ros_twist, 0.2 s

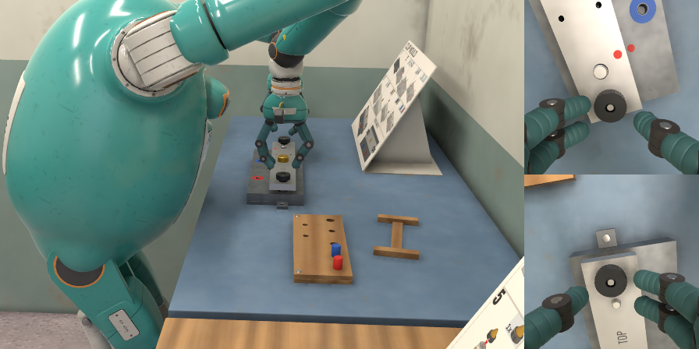R 311 -16 93, 0 1 -100, -94 35 1, 35, tips 0 -27 145, 12 25 147, -12 25 146. L 378 245 92, 1 0 -100, -81 58 0, 34, tips 0 26 145, 12 -24 146, -12 -25 146. Base. Camera -16 -1275 533, 21 92 -34, 98 -21 2

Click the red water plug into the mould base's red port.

right_twist: {linear: {x: -0.003, y: -0.003, z: 0.001}, angular: {x: 0.00, y: 0.00, z: 0.00}}
right_gripper: {position: 0.035}
right_thumb: {thumb_x: 0.000, thumb_y: 0.000, thumb_z: 0.000}
right_index: {index_x: 0.000, index_y: -0.008, index_z: 0.000}
right_middle: {middle_x: 0.000, middle_y: 0.000, middle_z: 0.000}
left_twist: {linear: {x: 0.000, y: 0.000, z: 0.000}, angular: {x: 0.00, y: 0.00, z: 0.00}}
left_gripper: {position: 0.034}
left_thumb: {thumb_x: 0.000, thumb_y: 0.000, thumb_z: 0.000}
left_index: {index_x: 0.000, index_y: 0.000, index_z: 0.000}
left_middle: {middle_x: 0.000, middle_y: 0.000, middle_z: 0.000}
cmd_vel: {linear: {x: 0.000, y: 0.000}, angular: {z: 0.00}}
